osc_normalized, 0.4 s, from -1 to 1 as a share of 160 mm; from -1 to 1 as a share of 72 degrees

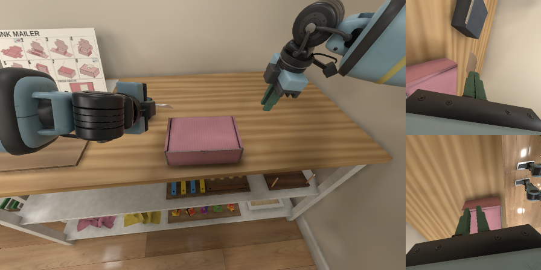R 591 -184 183, 13 15 -98, -99 -4 -14, 14. L 583 150 186, 85 -8 -53, 53 -5 85, 0. Base. Head 0 47. Camera 202 0 468, 68 0 -73, 0 -100 0

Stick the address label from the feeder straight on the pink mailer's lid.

[0.000, 0.000, 0.000, 0.000, 0.000, 0.000, 0.74, -0.143, -0.577, -0.009, -0.001, -0.016, 0.082, 1.00, 0.000, 0.000, 0.000, 0.000, 0.000]
